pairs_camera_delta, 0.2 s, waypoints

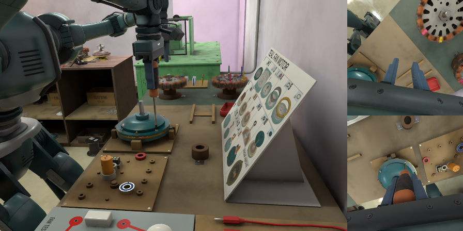R -58 -91 781, 5 93 36, -24 36 -90, 29. L -46 -222 1103, 5 93 36, 89 -21 41, 30. Base. Camera 386, -5 -93 -36

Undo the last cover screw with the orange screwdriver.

R: position x=+0 y=+0 z=+0 rotation rx=+1.3 ry=+26.0 rz=+10.0 grip=-28 | L: position x=+0 y=+0 z=+0 | base forward=+0 left=+0 turn_left=+0.0
